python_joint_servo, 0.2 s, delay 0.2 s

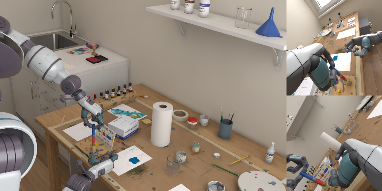R joints 14 5 -17 123 9 -22 83, 615 17 858, 53 85 -4, 85 -53 -6, 21, tips 24 29 133, 25 87 135, 8 55 93. L joints 152 48 -143 119 100 -16 -1, 647 134 929, 3 -6 -100, -53 85 -7, 1, tips 24 -43 133, 28 -72 135, 9 -56 79. Torso joints 422. Base. Camera -171 -1099 1854, 61 66 -44, 75 -66 5
right.servo_j([0.243, 0.090, -0.303, 2.148, 0.151, -0.375, 1.455])
right.gripper.move(0.021)
right.move_thumb(0.024, 0.029, 0.133)
right.move_index(0.025, 0.087, 0.135)
right.move_middle(0.008, 0.055, 0.093)
left.servo_j([2.645, 0.843, -2.499, 2.072, 1.739, -0.278, -0.025])
left.gripper.move(0.001)
left.move_thumb(0.024, -0.043, 0.133)
left.move_index(0.028, -0.072, 0.135)
left.move_middle(0.009, -0.056, 0.079)
torso.move(0.422)
base.move(0.000, 0.000, 0.000)

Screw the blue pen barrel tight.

right.servo_j([0.244, 0.091, -0.302, 2.148, 0.152, -0.376, 1.456])
left.servo_j([2.394, 0.946, -2.165, 1.965, 2.098, -0.571, -0.680])
left.gripper.move(0.000)
left.move_thumb(0.025, -0.051, 0.129)
left.move_index(0.029, -0.065, 0.131)
left.move_middle(0.009, -0.055, 0.080)
